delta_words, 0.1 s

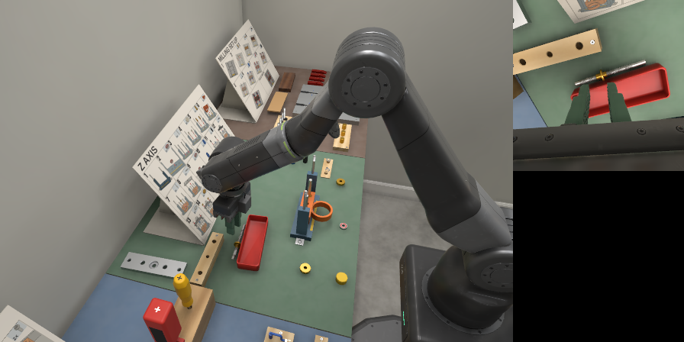R -75 720 579, -3 100 -7, 44 8 89, 22. Base. Camera 811, -1 67 74, 100 2 0

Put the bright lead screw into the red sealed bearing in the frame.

R down 25 tipnear 1 ccw 12 tipleft 1 B500500500
